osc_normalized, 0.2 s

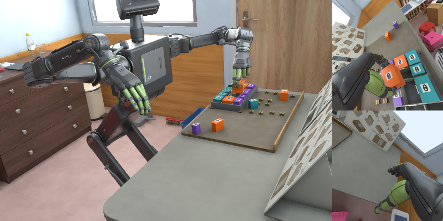R 377 -441 251, 0 0 -100, 100 0 0, 96, tips 15 -12 123, 21 106 124, 4 106 125, -13 107 122, -28 104 102. L 426 204 119, 1 0 -100, -32 95 0, 60, tips 16 -9 124, 24 -84 125, 7 -84 125, -10 -43 56, -22 -42 51. Camera 1075 -1122 658, -58 70 -41, 79 60 -10

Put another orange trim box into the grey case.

[-0.002, 0.002, 0.001, 0.000, 0.000, 0.000, -1.00, 0.000, 0.000, 0.000, 0.000, 0.000, 0.000, 0.000, 0.000, 0.000, 0.000, 0.000, 0.000, 0.000, 0.000, 0.000, -0.126, 0.158, -0.018, 0.002, -0.004, -0.209, 0.06, 0.000, 0.000, 0.000, 0.000, 0.000, 0.000, 0.000, 0.000, 0.000, 0.000, 0.000, 0.000, 0.000, 0.000, 0.000]
